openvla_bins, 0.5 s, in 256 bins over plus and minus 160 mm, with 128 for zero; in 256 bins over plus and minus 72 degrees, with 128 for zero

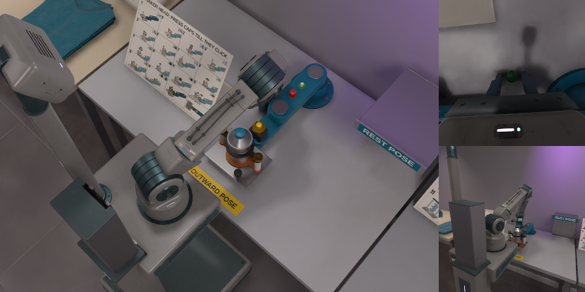R 168 -148 1803, 3 47 88, 67 -66 33, 42. Base. Camera 1555, -3 -46 -89

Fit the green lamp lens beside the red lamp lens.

128 129 130 128 128 128 4 128 128 128
